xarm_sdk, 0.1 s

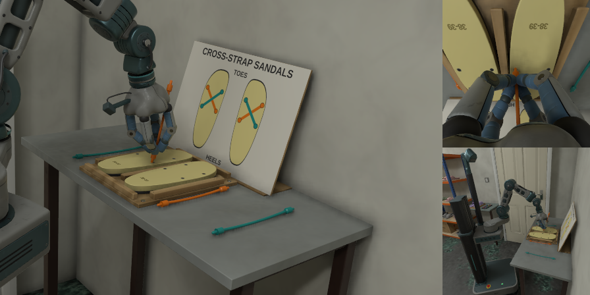R 579 -103 72, 24 -15 -96, 95 25 20, 5, tips 0 -11 158, 13 0 158, 0 12 158, -12 0 158. Base. Camera -614 -606 490, 92 26 -30, 30 -95 10
arm.set_servo_cartesian([578.9, -103.3, 71.8, 168.5, 11.4, 102.2])
arm.set_gripper_position(25)
arm.move_thumb(0.0, -11.5, 157.7)
arm.move_index(12.7, 0.0, 157.8)
arm.move_middle(0.0, 12.2, 158.1)
arm.move_ring(-12.4, 0.0, 158.1)
base.move(0.0, 0.0, 0.0)

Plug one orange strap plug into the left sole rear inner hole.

arm.set_servo_cartesian([578.6, -102.9, 69.4, 168.6, 11.3, 102.3])
arm.set_gripper_position(0)
arm.move_thumb(0.0, -9.5, 155.7)
arm.move_index(11.4, 0.0, 157.1)
arm.move_middle(0.0, -0.8, 151.1)
arm.move_ring(1.6, 0.0, 151.1)
